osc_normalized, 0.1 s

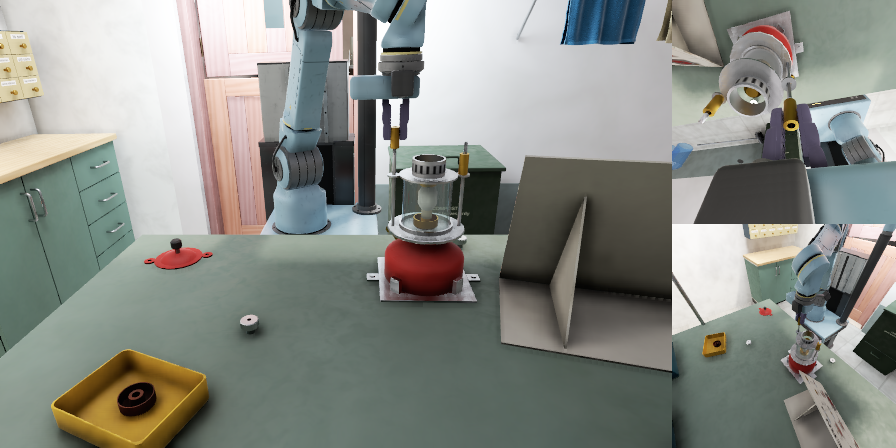R 480 235 270, 1 0 -100, 0 -100 0, 14. Base. Camera 1184 180 405, -92 -7 -39, -6 100 -3

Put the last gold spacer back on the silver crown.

[0.001, 0.000, -0.026, 0.000, 0.000, 0.000, 1.00, 0.000, 0.000, 0.000]
